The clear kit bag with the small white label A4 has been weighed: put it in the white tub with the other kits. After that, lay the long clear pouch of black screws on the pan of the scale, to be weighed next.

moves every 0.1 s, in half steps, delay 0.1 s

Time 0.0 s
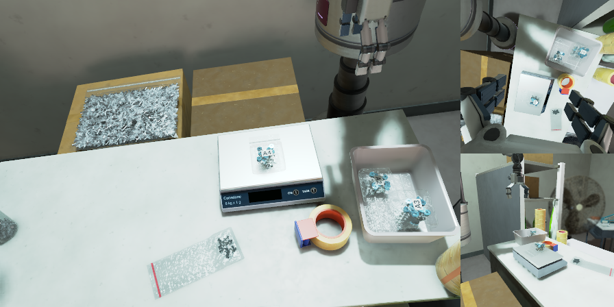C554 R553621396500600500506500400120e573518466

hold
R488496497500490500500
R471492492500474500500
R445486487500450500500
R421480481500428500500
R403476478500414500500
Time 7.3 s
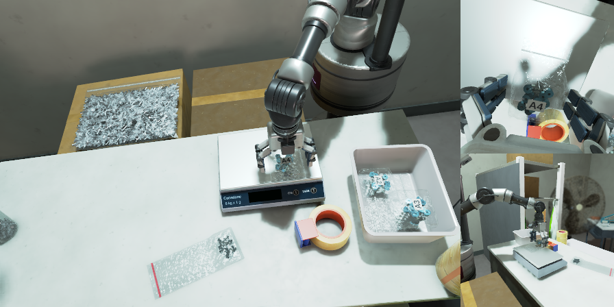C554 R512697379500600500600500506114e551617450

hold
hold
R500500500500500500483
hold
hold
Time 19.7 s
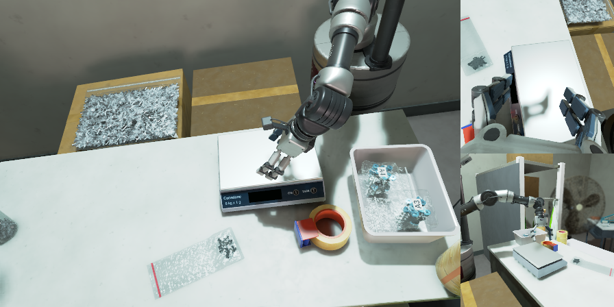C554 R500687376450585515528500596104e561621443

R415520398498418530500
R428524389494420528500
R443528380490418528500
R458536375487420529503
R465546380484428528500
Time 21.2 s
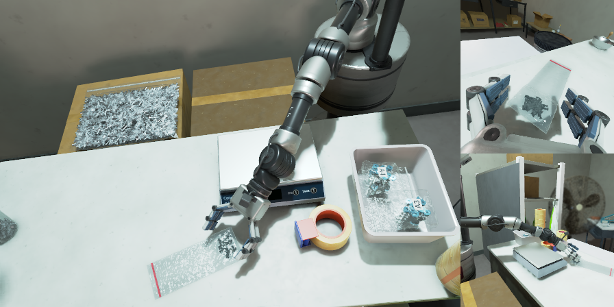C554 R467711328439549437428500569110e545659438

hold
R501500498
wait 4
R500506500
R500510500
R497512501500502500500
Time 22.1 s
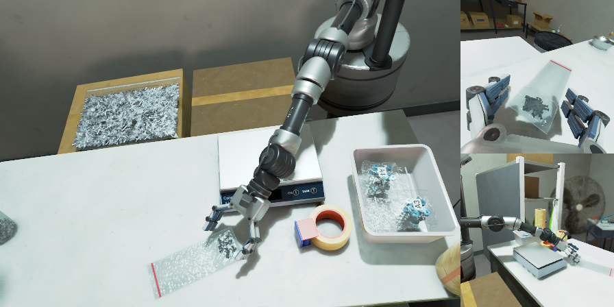C554 R467711328439549437428500569110e545659438

R497512501
R499512502500502500500
R500510500
R500512500
R500514500500502500500
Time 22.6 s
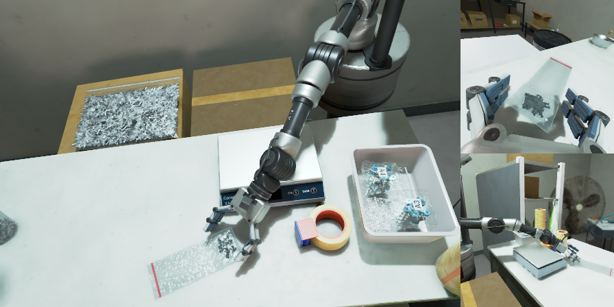C554 R467714329439549438429500570110e545662438

R499514502
R500510500
R499510502
R500512500
R500514500
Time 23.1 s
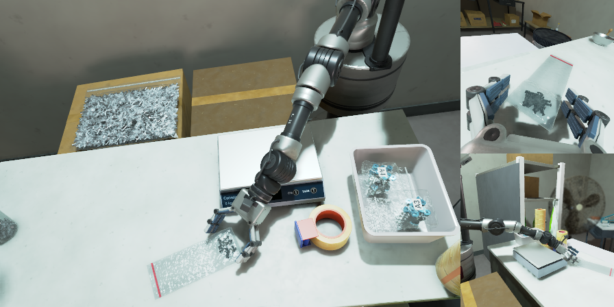C554 R467717329438549438429500571110e545666438

R500512500
R500510500
R501512503
R501516503
R500500500
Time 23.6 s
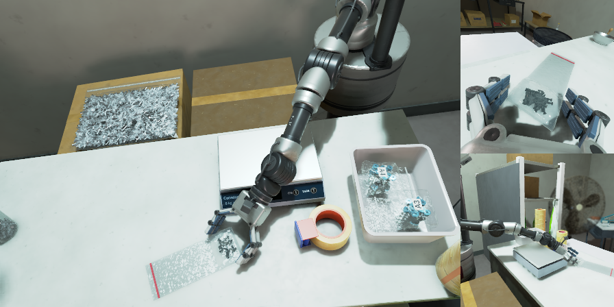C554 R467719329438548438429500571110e545668438

hold
hold
hold
hold
hold
R503498503500500500490
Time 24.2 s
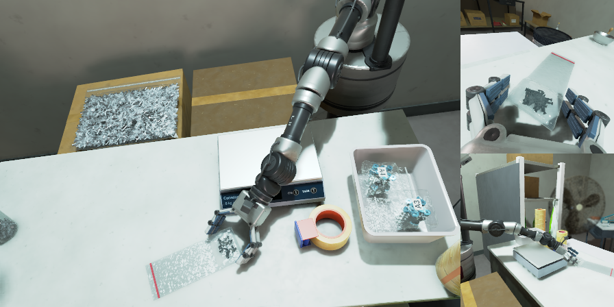C554 R467719329438549438429500571110e545668438

R508494508500500500490
R509492508500500500490
R508492508500500500490
R506496507500500500490
R505496504500500500490
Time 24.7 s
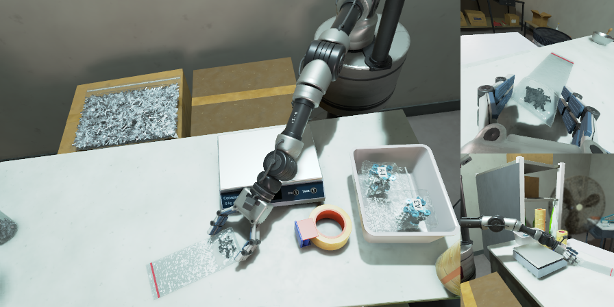C554 R469718330438548438429500571094e545660438

R505498504500500500490
R503496503500500500490
R503498503500500500490
R502500501500500500490
R500500500500500500490
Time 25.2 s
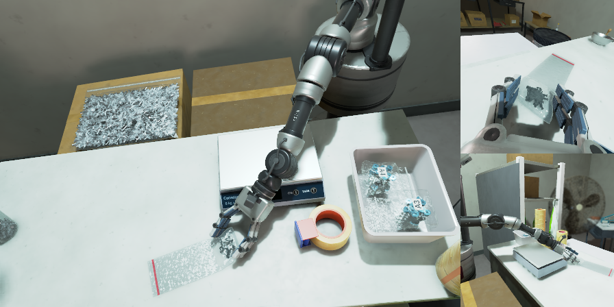C554 R469717331438548438429500571073e545656438

R500500500500500500490
R500500500500500500490
R500500500500500500490
R500500500500500500490
R500500500500500500490
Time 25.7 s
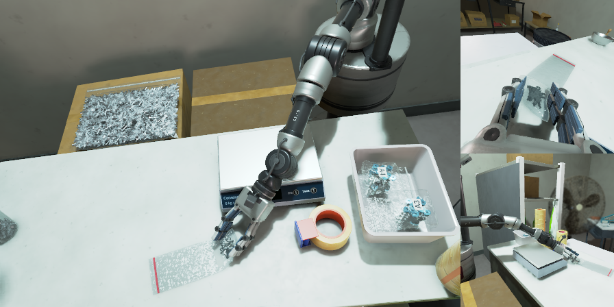C554 R469717331438548438429500571053e545656438

R500500500500500500490
R500502500500500500490
R500502500500500500490
hold
R500500500
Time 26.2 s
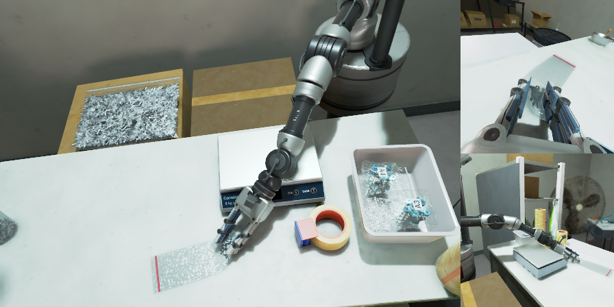C554 R469717331438548438429500571034e545656438

R500500500500500500490
R500500500500500500490
R500502500500500500490
R500502500500500500490
hold
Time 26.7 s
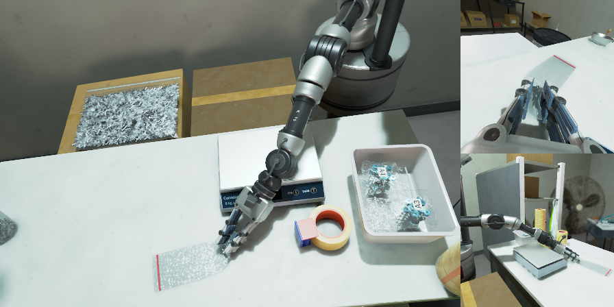C554 R469717331438548438429500571022e545656438

hold
R500500500500500500491
R498500499500500500491
R498500499500500500492
R498500499500500500494
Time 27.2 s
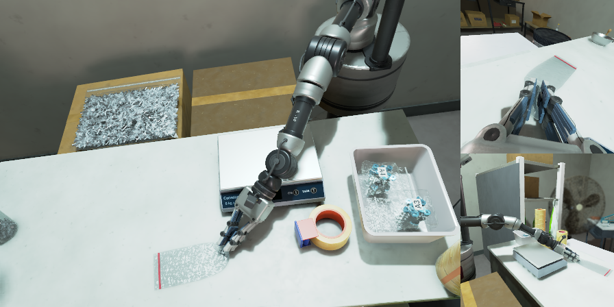C554 R469717331438548438429500571011e545657438

R500500500500500500495
hold
hold
hold
hold
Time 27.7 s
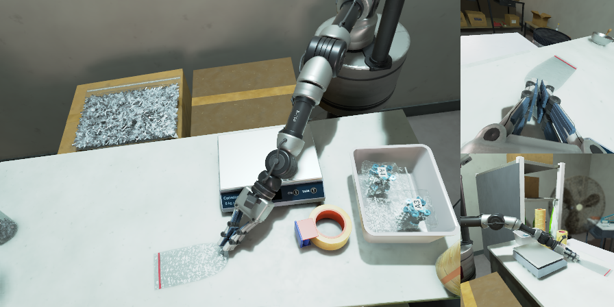C554 R469717331438548438429500571008e545657438

hold
hold
hold
R499500502
R499500502
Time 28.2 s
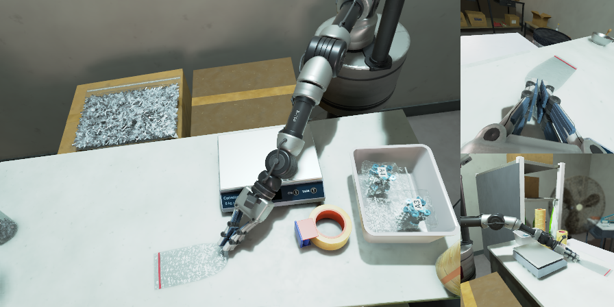C554 R469717331438548438429500571008e545657438

hold
hold
hold
hold
hold
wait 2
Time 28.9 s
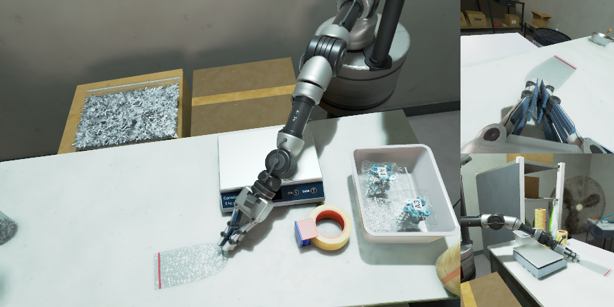C554 R469717331438548438429500571008e545656438

hold
hold
hold
hold
hold
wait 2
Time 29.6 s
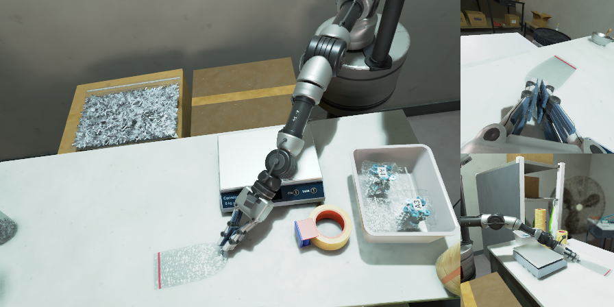C554 R469717331438548438429500571008e545656438

hold
hold
hold
hold
hold
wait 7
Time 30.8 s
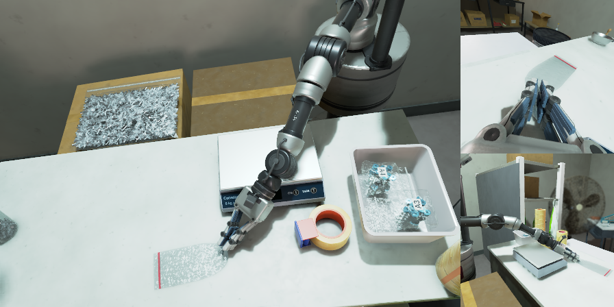C554 R469717331438548438429500571008e545656438

hold
hold
hold
hold
hold
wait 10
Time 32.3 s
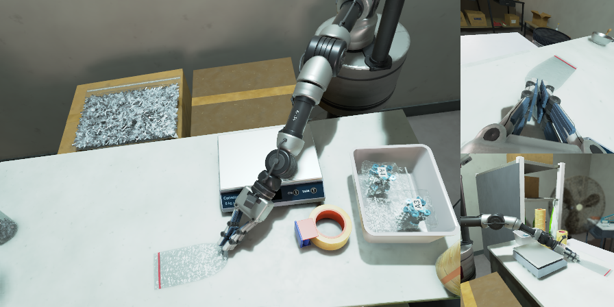C554 R469717331438548438429500571008e545656438

hold
hold
hold
hold
hold
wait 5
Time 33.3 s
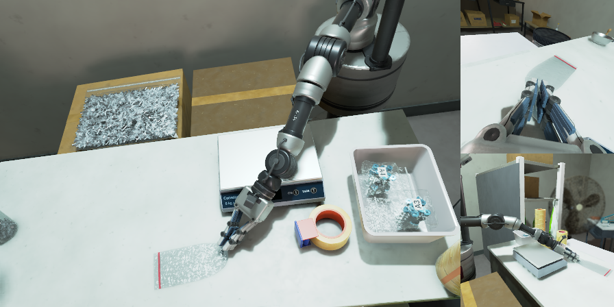C554 R469718331438548438429500571008e545656438

hold
R500496500
R500484500e498486499
R500466500e500468500
R500446500e500450500
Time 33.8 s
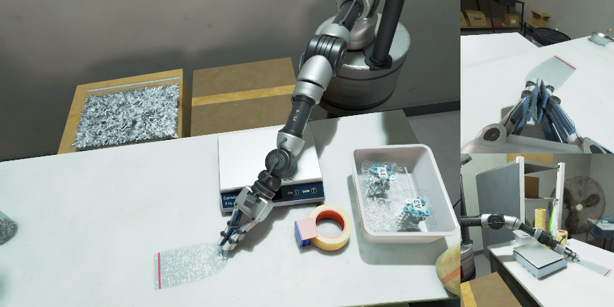C554 R469716331438548438430500571008e545656438

R500442500e499446502
R500452500e498454499
R500460500e500460500
R500460500e500460500
R500462500e497462501
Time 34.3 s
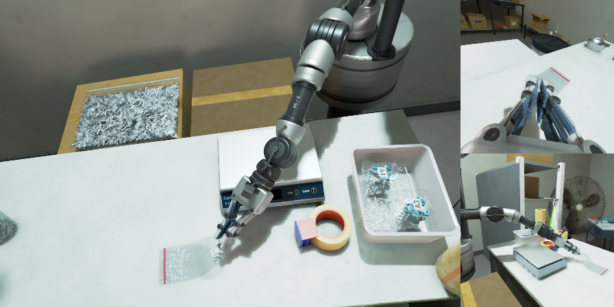C554 R469704331438548438429500571008e545644438

R500464500e500464500
R500474500e498472499
hold
hold
hold
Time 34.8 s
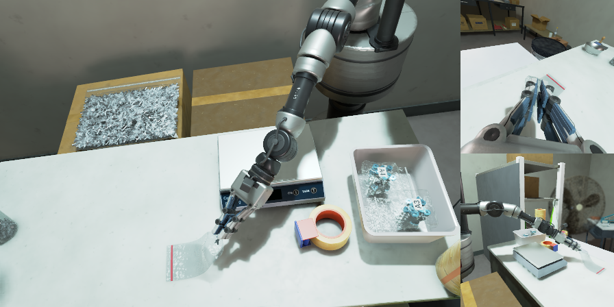C554 R469697331438548438429500571008e545636438

hold
hold
hold
hold
hold
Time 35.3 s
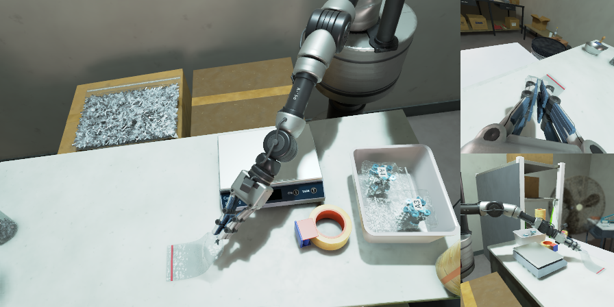C554 R469698331438548438429500571008e545636438

R500494500
R501478503499500502500
R502456505500500504500
R503424512501502509500
R505402518500502511500
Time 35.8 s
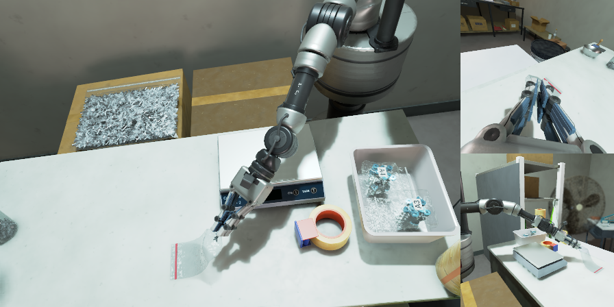C554 R469692332437547438429499571008e546632439

R505384519499502513500
R507382520499502513500
R505382519499504513500
R506382522497504512500
R508388536496504514500
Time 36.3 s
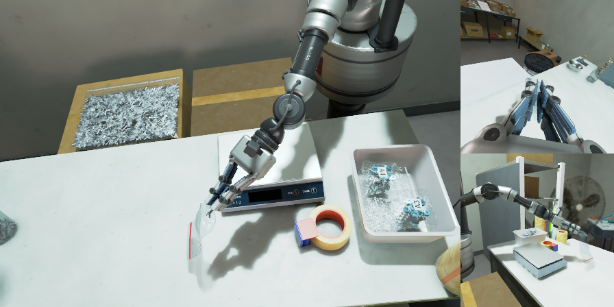C554 R470664337431539439432492573008e549610443

R509398554498504514500
R512422579498504514500
R512448599499506513500
R512476614500506511500
R512492618499506508500
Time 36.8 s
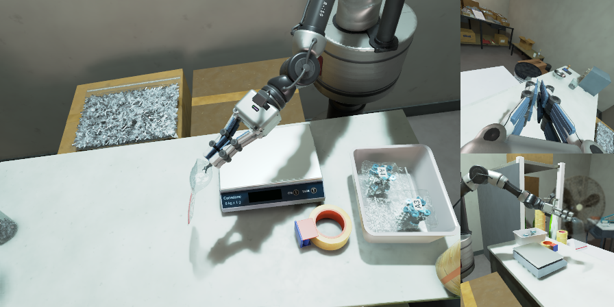C554 R473643355425530441436486575008e555588455

R511504620499506508500
R511506620499506508500
R512506618501506509500
R514510615501506507500
R526526596500506504500
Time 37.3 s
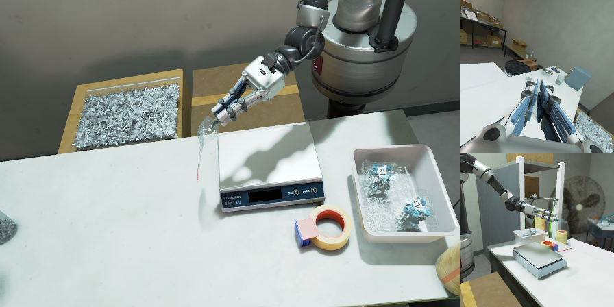C554 R477643384421523444440482578008e559573470

R539544571500506500500
R551560537502504496500
R555566515501502494500
R561574505502500490500
R564576504504500486500
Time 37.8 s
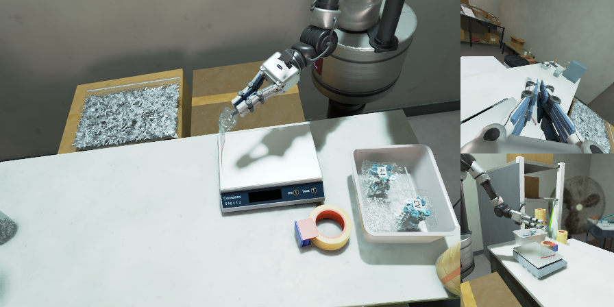C554 R488655397420525446441483579008e562571472

R568578503504500485500
R570578504503500482500
R570576504502500481500
R568574503500500480500
R559574504500502480500
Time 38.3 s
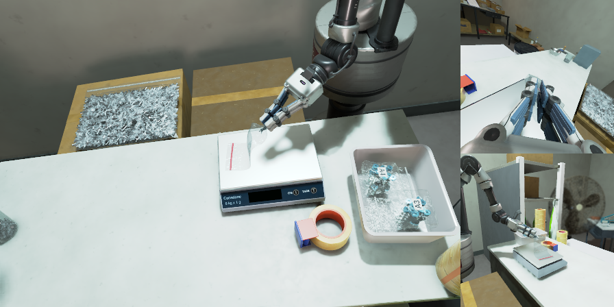C554 R505674398424537446439490579008e566575464

R551570502500500480500
R544566504501500483500
R538560503501500483500
R532552503500500485500
R523540501499500487500
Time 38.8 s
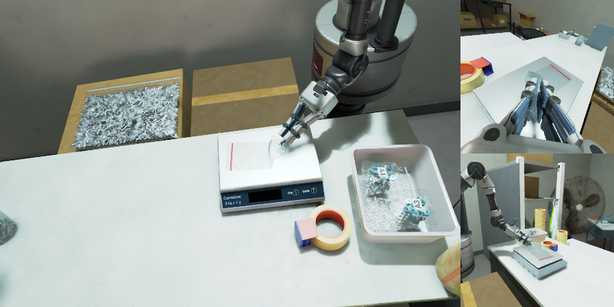C554 R517691398430548447439499579008e569581456

R514524502
hold
hold
hold
hold
hold
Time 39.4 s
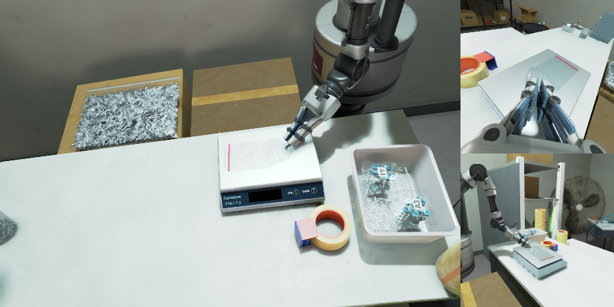C554 R520695399433551446439502579008e569583454

hold
hold
hold
hold
hold
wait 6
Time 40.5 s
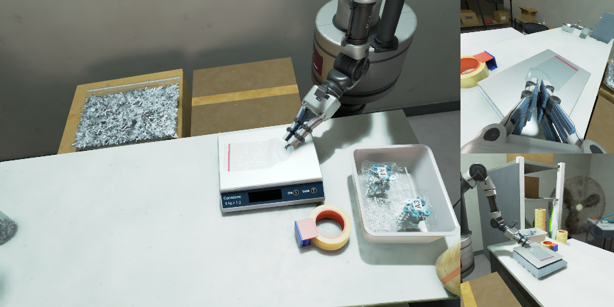C554 R520695399433551446439502579008e569583454

hold
hold
hold
hold
hold
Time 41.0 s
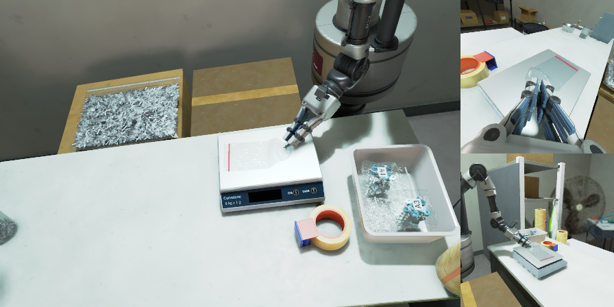C554 R520695399433551447439502579008e569583454

hold
hold
hold
hold
hold
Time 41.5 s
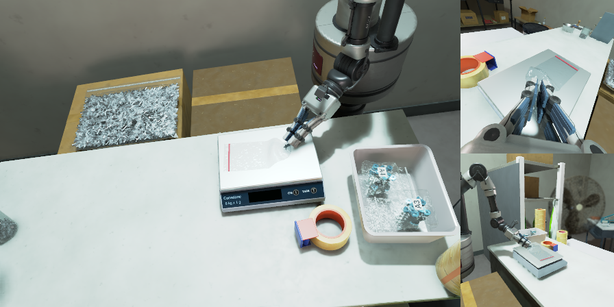C554 R520695399433551447439502579008e569583454

hold
hold
hold
hold
hold
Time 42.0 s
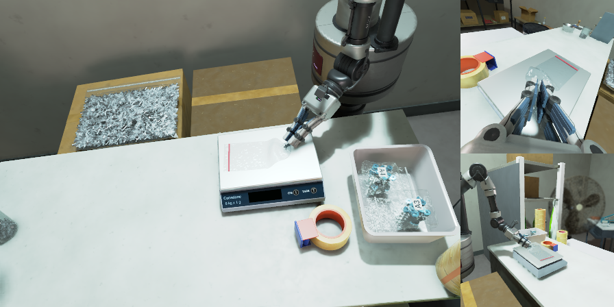C554 R520695399433551447439502579008e569583454

hold
hold
hold
hold
hold
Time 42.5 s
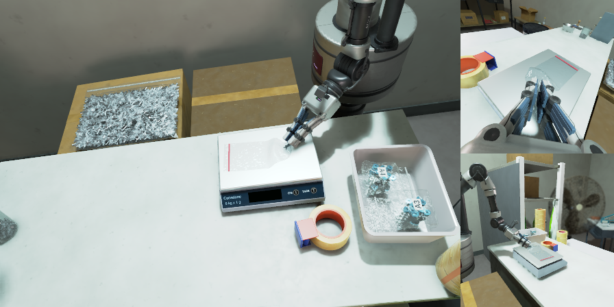C554 R520695399433551447439502579008e569583454

hold
hold
hold
hold
hold
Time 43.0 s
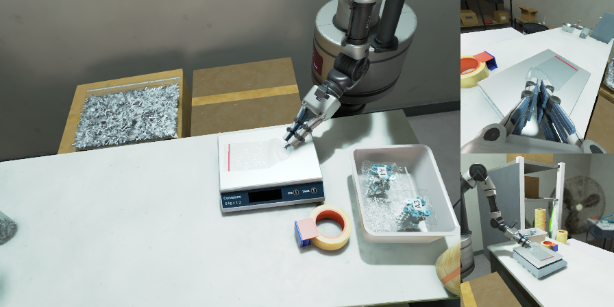C554 R520695399433551447439502579008e569583454

hold
hold
hold
hold
hold
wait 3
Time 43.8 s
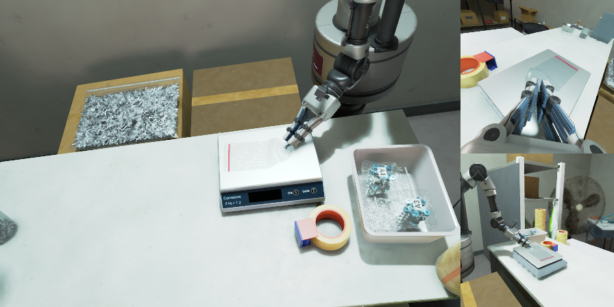C554 R520695399433551446439502579008e569583454

hold
hold
hold
hold
hold
R500500500500500500504
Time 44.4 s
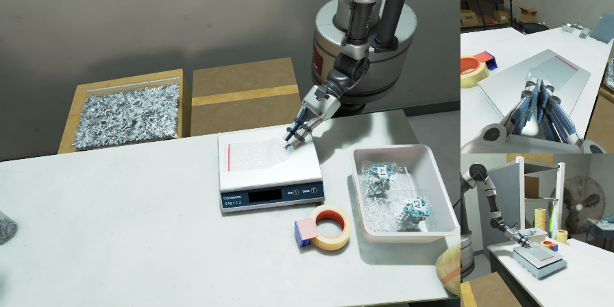C554 R520695399433551446439502579008e569583454

hold
R500500500500500500505
hold
R500498500500500500512
R500496500
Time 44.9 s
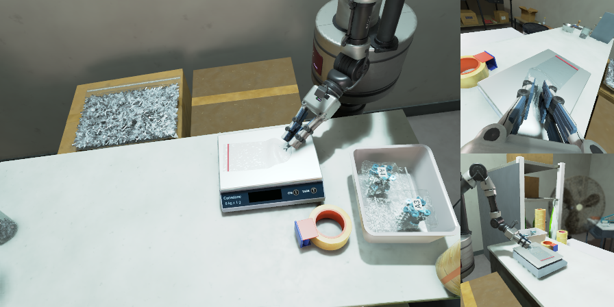C554 R520695399433551446439502579019e569583454

R500492500500500500520
R504478502498500504500
R504460502494500508517
R504438502489500515500
R500426500484500522511
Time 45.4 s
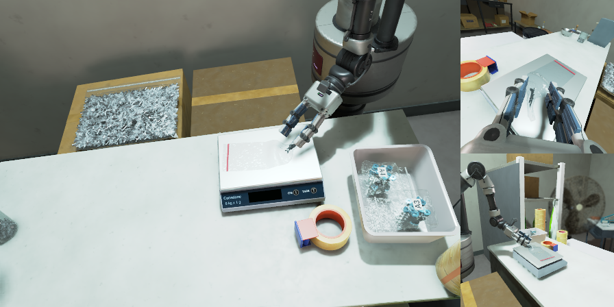C554 R520689399431547445439502579049e570581456

R496422498483500525500
R495430496483500525504
R495446496485500520500
R499466497490500513500
R499484497
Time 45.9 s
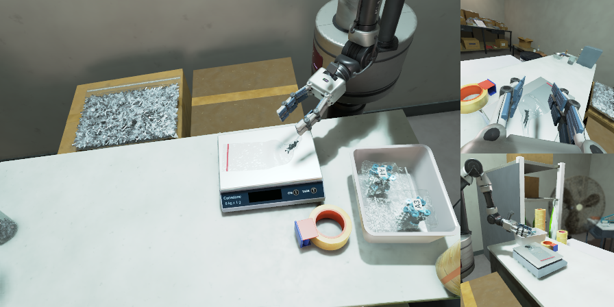C554 R520673398424526440438501579058e574577459

R500494500
hold
hold
hold
hold
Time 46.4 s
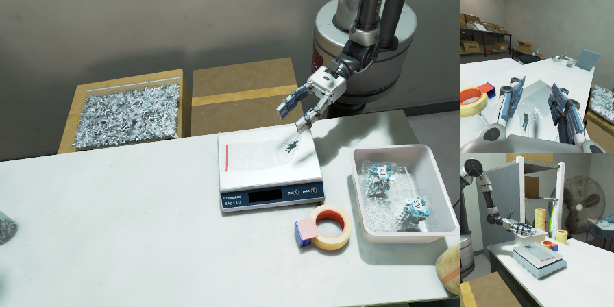C554 R520671398424524440438501579059e574577459

hold
hold
hold
hold
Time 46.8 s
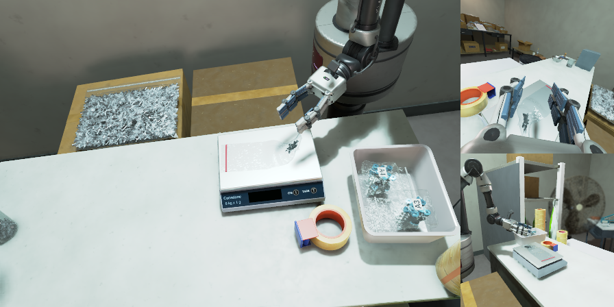C554 R520672398424524440438501579059e574577459

hold
hold
hold
hold
hold
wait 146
done
